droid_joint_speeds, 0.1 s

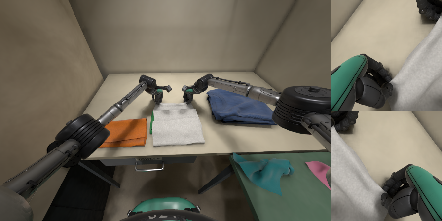R joints 84 32 -98 60 81 -44 14, 653 -179 855, -11 -4 -99, 94 33 -11, 0, tips 17 46 118, 21 62 124, 4 61 122, -13 63 122, -27 66 109. L joints 63 2 -48 45 35 -62 11, 658 13 855, -10 4 -99, -93 35 11, 1, tips 17 -45 119, 21 -60 124, 4 -61 123, -12 -63 122, -27 -65 109. Torso joints 287. Base. Head -3 41. Camera 119 -4 1343, 69 -4 -72, -5 -100 0

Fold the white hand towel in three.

[0.01, -0.05, 0.01, -0.06, 0.07, -0.14, -0.06, 1.00, 0.004, 0.026, -0.008, 0.001, -0.024, -0.002, 0.000, -0.011, -0.001, 0.000, -0.013, 0.000, 0.000, -0.014, 0.000, 0.05, -0.04, 0.01, -0.10, 0.04, -0.10, -0.04, 1.00, 0.000, -0.012, -0.001, -0.003, 0.012, 0.000, 0.000, 0.013, 0.001, 0.000, 0.010, 0.000, 0.000, 0.011, 0.000, 0.000, 0.000, 0.000, 0.00, 0.00, 0.00]
